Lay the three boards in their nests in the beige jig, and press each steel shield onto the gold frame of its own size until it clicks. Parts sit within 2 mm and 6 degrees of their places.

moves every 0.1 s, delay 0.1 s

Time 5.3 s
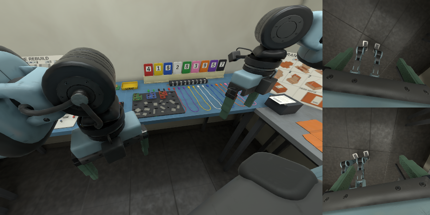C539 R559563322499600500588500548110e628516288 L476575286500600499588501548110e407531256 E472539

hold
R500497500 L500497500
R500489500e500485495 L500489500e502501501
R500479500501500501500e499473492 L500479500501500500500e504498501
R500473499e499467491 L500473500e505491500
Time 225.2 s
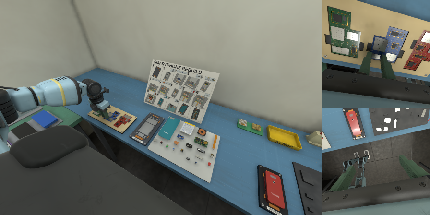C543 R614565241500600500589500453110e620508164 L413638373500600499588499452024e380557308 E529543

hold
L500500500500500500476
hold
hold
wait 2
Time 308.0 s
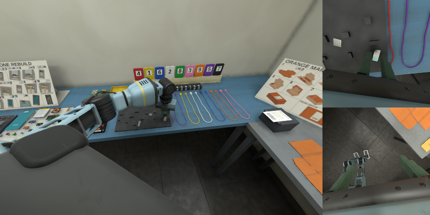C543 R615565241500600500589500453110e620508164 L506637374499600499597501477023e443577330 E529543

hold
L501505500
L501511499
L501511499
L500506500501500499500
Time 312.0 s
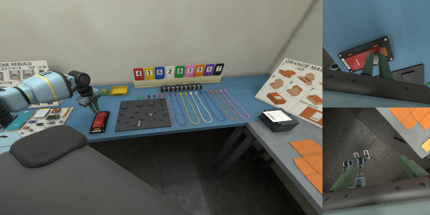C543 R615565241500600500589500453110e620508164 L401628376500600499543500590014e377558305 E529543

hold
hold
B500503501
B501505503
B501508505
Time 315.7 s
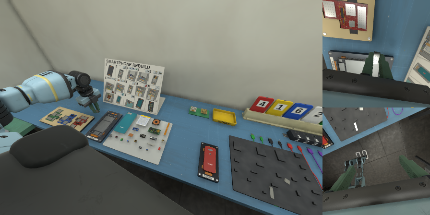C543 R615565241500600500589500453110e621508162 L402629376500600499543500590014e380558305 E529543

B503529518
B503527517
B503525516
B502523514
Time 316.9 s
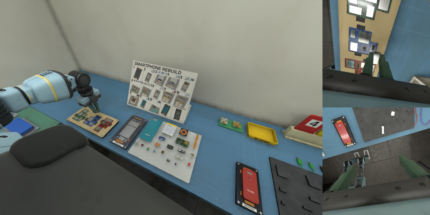C543 R615565241500600500589500453110e620508163 L401629376500600499543500590014e378558305 E529543

hold
hold
hold
hold
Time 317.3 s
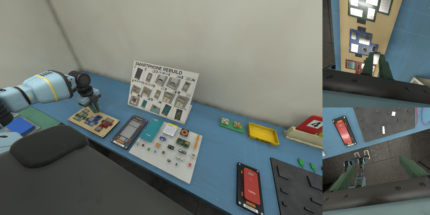C543 R615565241500600500589500453110e620508164 L401629376500600500543500590014e377558305 E529543

hold
L500507499
L499514497
L499520496
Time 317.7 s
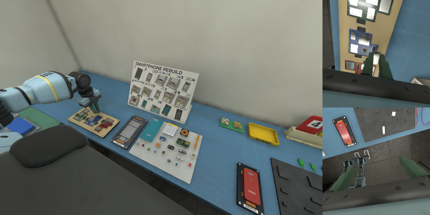C543 R615565241500600500589500453110e620508164 L401631376500600499543501590014e377559305 E529543

L498520496
L499515496
L499509498
L500504499
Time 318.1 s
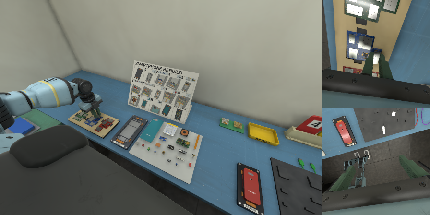C543 R615565241500600500589500453110e620508164 L401638374500600499543501590014e378560305 E529543

hold
hold
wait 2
L500502500
L500503500
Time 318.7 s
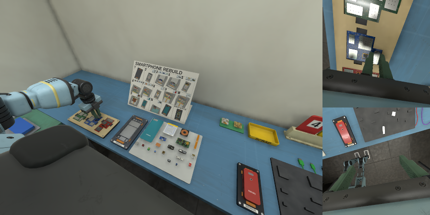C543 R615565241500600500589500453110e620508164 L401638374500600499543500590014e378561305 E529543

L500503500
hold
hold
hold
L500500500499500500510
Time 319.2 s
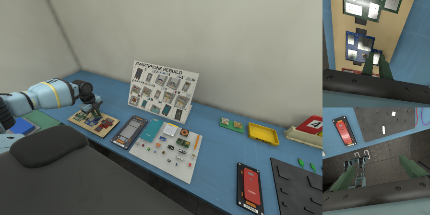C543 R615565241500600500589500453110e620508164 L401639374500600500543500590014e378561305 E529543

L500500500499500500505
hold
hold
hold
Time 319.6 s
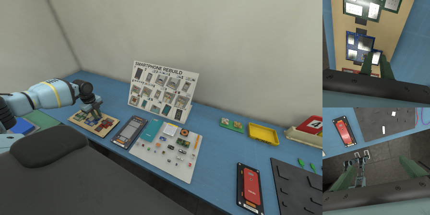C543 R615565241500600500589500453110e620508164 L401639374500600499543501590019e378561305 E529543

hold
L500499500
L500496500
L500495500
L502497499
hold
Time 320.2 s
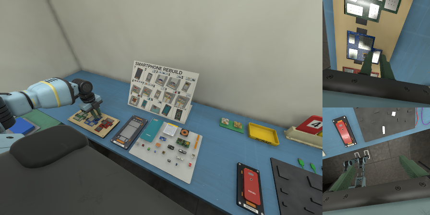C543 R615565241500600500589500453110e620508164 L401638374500600499543501590019e378561305 E529543

hold
L500500500
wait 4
L501500500
hold
hold
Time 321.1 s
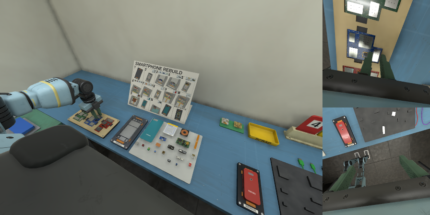C543 R615565241500600500589500453110e620508164 L402638374500600499543501590019e378561305 E529543

hold
L500500499500500500481
hold
hold
hold
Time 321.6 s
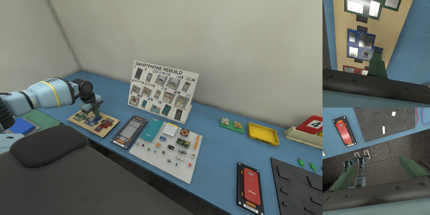C543 R615565241500600500589500453110e620508164 L402638374500600499543501590000e378561305 E529543

L500502500
L500506500
L500510500
L500513500
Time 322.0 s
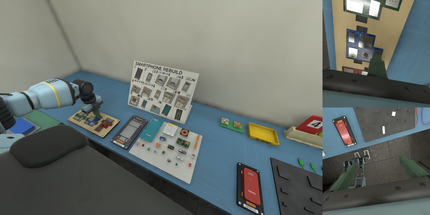C543 R615565241500600500589500453110e620508164 L402639374500600499543501590000e378561305 E529543

L500516500
hold
L500510500
L500499500
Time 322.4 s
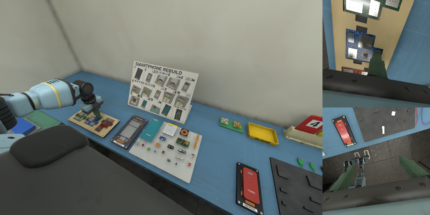C543 R615566241500600501589500453110e620508165 L401640375500600499543501590000e378562306 E529543

L498484501
L496467503
L496467502
L498484500
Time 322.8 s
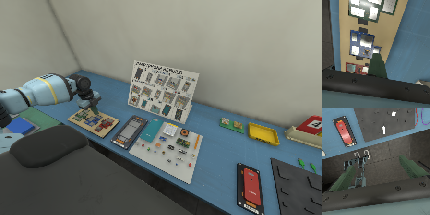C543 R615565241500600500589500453110e620508164 L401630375500600499543501590000e377559304 E529543

hold
hold
hold
B500499499
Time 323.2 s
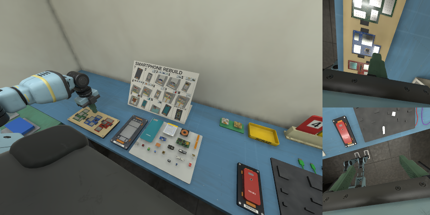C543 R615565241500600500589500453110e620508164 L400629375500600499543501590000e376557304 E529543

B499496496
B497493492
B495489487
B494485483
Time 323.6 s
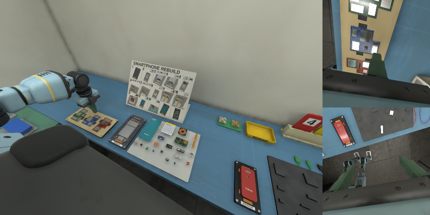C543 R615565241500600500588500453110e620508164 L400629374500600499543501590000e376557303 E529543

B493482479
B491479475
B490476471
B489473468
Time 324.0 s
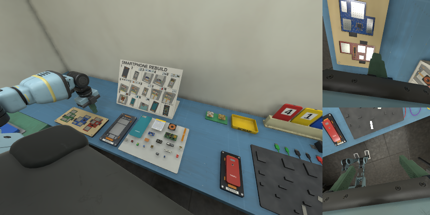C543 R615565241500600500589500453110e620508166 L400629374500600498543501590000e375558303 E529543

B487470465
B486468463
B485466460
B485465458
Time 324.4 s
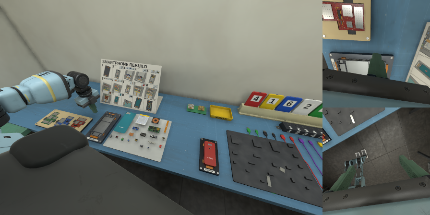C543 R615565241500600500589500453110e619508167 L400629375500600499543501590000e374558304 E529543

B484463457
B484463456
B484462455
B483462455
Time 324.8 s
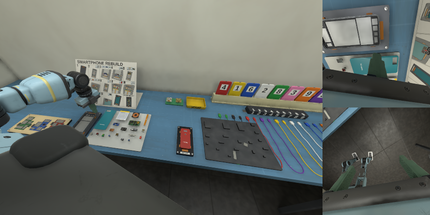C543 R615565241500600500589500453110e619508167 L400629375500600499543501590000e373558303 E529543

B483462455
B484462455
B484463456
B485465458
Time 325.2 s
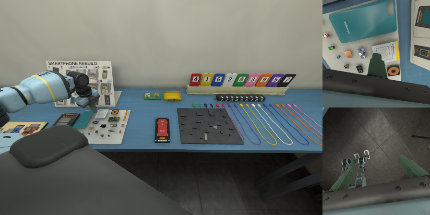C543 R615565241500600501589500453110e619508168 L400629375500600499543501590000e373558304 E529543

B486467460
B486468463
B487470466
B489473468
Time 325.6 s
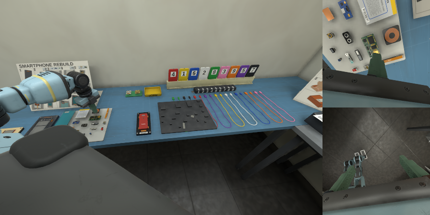C543 R615565241500600500589500453110e619508167 L400629375500600498543501590000e374558304 E529543

B490476471
B491479475
B493482479
B494486483
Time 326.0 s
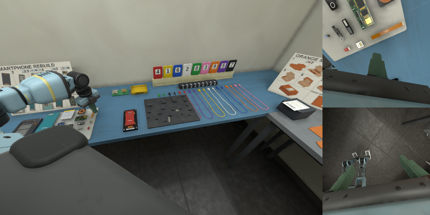C543 R615565241500600501589500453110e620508166 L400629375500600499543501590000e375558304 E529543

B496489487
B497493492
B499496496
hold
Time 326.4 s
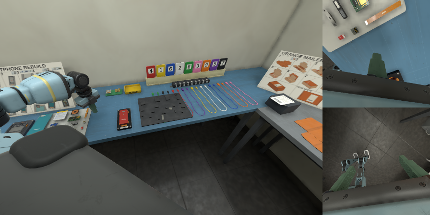C543 R614565241500600501589500453110e620508164 L400629375500600499543501590000e376558304 E529543

hold
hold
hold
L500499500
hold
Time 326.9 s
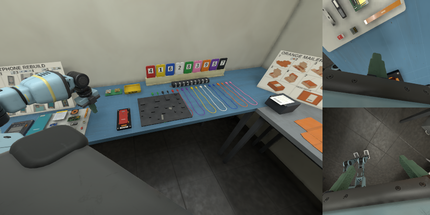C543 R615565241500600500589500453110e620508164 L400629375500600499543501590000e376558304 E529543

hold
L511501500500506500519
L525501500500513500500
L539501501500516500500
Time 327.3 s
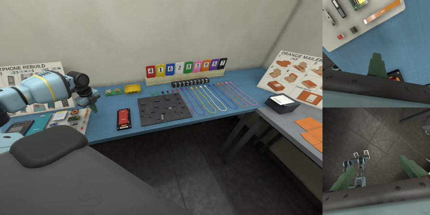C543 R615565241500600500589500453110e620508164 L402629375500600499546501589000e377558304 E529543

L548502501500515500500
L554503501500515500500
L556503501500515500500
L556503501500515500500
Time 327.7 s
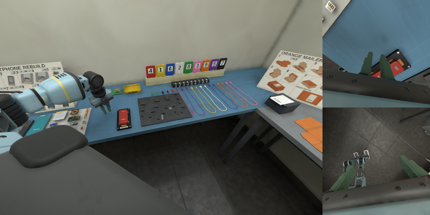C543 R615565241500600500589500453110e620508164 L422629375500600499565501576019e383564310 E529543

L557502501500515500500
L557502501500516500500
L557503501500516500500e534511518
L557503501500515500500
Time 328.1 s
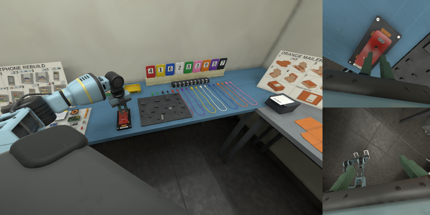C543 R615565241500600500589500453110e620508164 L446630376500600499581501558019e396572318 E529543

L556502501501515500500
L556503500501515500500
L556502500500515499500
L557502501500515500500
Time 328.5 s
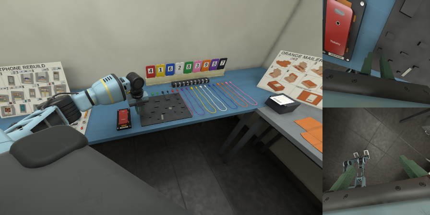C543 R615565241500600500589500453110e620508164 L471632376499600500592501538019e413576325 E529543

L556503501500515500500
L551506500500516500500
L541509501501514500500
L525515500501509500500
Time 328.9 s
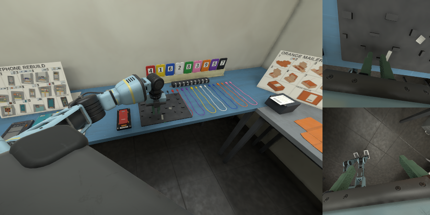C543 R615565241500600500589500453110e620508164 L494633377499600499599501516019e434578330 E529543

L511518500500503499500e511503499
L502517500
L500511501
hold
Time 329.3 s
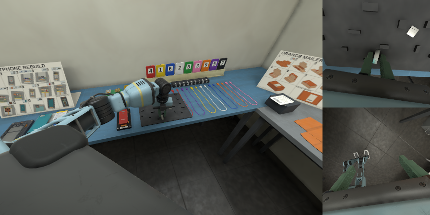C543 R615565241500600500589500453110e620508164 L501640377500600499600500508019e441579329 E529543

L500501500
hold
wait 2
L500501500500500500490
hold
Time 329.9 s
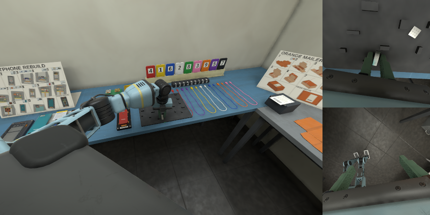C543 R615565241500600500589500453110e620508164 L501641377500600500600500508019e441580329 E529543

hold
L501501500500500500497
L500497500
L500491500
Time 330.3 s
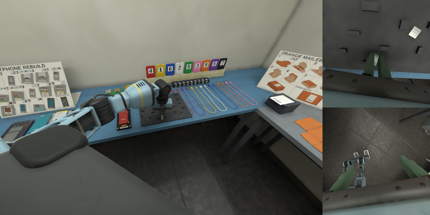C543 R615565241500600500589500453110e620508164 L501641377500600500600501508010e441580329 E529543

L492484501500496500500
L479480502500489500500
L464482504500484500500
L452490504500482500500
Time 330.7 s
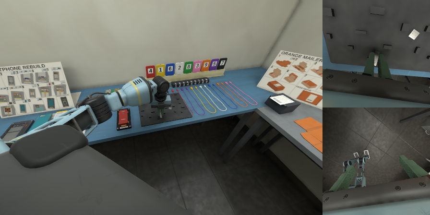C543 R615565241500600500589500453110e620508164 L497635377500600500599500516010e437578330 E529543

L446495505500482500500
L445496505499482500500e457494492
L446496505499482500500e460492491
L446497505500482500500e462492489
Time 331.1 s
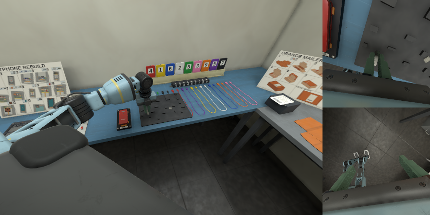C543 R615565241500600500589500453110e620508164 L475632379500600500591500542010e419577327 E529543

L446496505500482500500
L446496505500482500500
L447497504499482500500
L449497504500482500500
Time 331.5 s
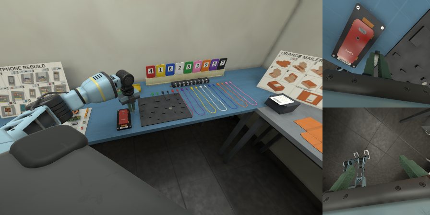C543 R615565241500600500589500453110e620508164 L452630381500600500576500565010e403573322 E529543

L456497504500482501500
L466497503500482501500
L480498502500486500500
L491500501
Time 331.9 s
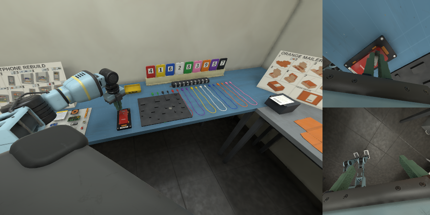C543 R615565241500600500589500453110e620508164 L433629383499600499556501583010e394570317 E529543

hold
hold
hold
B500501502
B501504506
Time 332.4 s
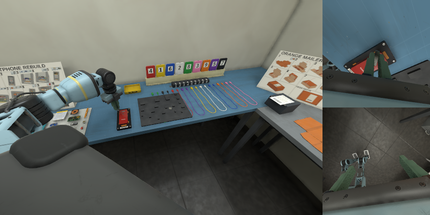C543 R615565241500600500589500453110e620508164 L431629383500600499551501586010e393570316 E529543

B503508513
B504513521
B505518528
B507521534
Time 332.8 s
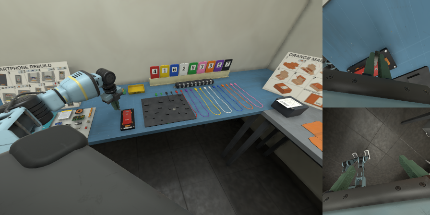C543 R615565241500600501589500454110e620508164 L430629383499600499551501586010e392570317 E529543

B508525540
B508528545
B508531550
B509533554
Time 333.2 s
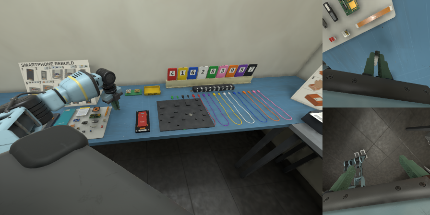C543 R615565241500600500589500454110e620508164 L430629383499600499551501586010e392570316 E529543

B510536557
B510537559
B511538561
B511539562
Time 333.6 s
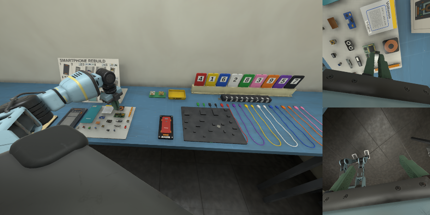C543 R615565241500600500589500453110e620508164 L430629383500600499551501586010e392570316 E529543

B510539562
L500500500 B510538561
B510537560
B510535557
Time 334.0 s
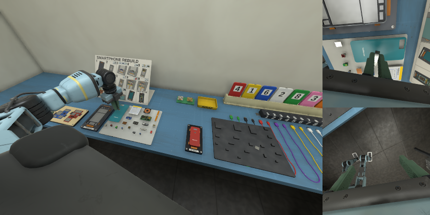C543 R615565241500600500589500453110e620508164 L431629383500600499551501586010e393570316 E529543

B509533554
B508531549
B508528544
B507524539
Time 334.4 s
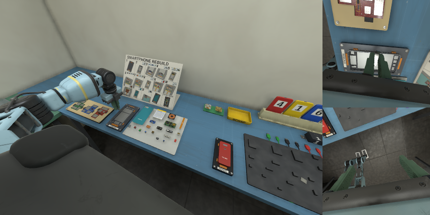C543 R615565241500600500589500453110e620508164 L431629383500600499551501586010e393570316 E529543

B506520534
B505516527
B504512520
B503508513
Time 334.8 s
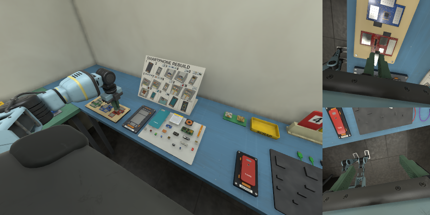C543 R615565241500600500588500453110e620508164 L431629383500600499551501586010e393570316 E529543

hold
hold
hold
hold
